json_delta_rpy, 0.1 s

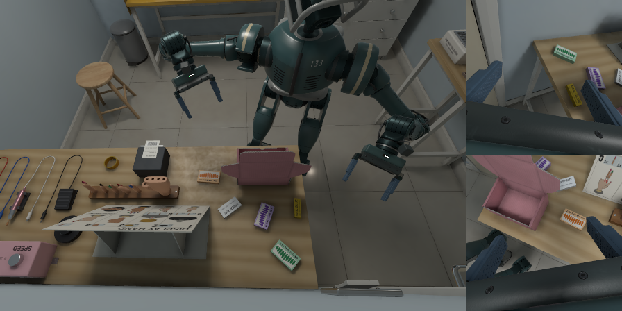R 413 -250 302, 37 53 -76, 82 -58 0, 110. L 479 309 205, 86 -19 -48, -18 -98 6, 110. Base. Camera 860 61 892, -44 -22 -87, -36 93 -5

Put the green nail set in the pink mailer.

{"left": {"position": {"x": 18.4, "y": -12.8, "z": -6.1}, "rotation": {"roll": 0.6, "pitch": 1.3, "yaw": -0.7}}}
